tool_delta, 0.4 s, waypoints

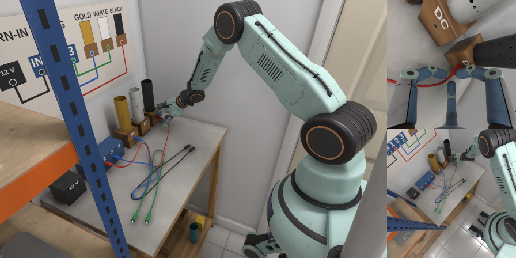R -145 582 925, -62 72 31, 6 -35 93, 19, tips 0 -18 132, 16 9 132, -15 9 132. Base. Camera 627, 0 57 82, 100 0 0

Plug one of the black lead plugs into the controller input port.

R503491476482499517501t500500500i501500500m500500500 B500500500
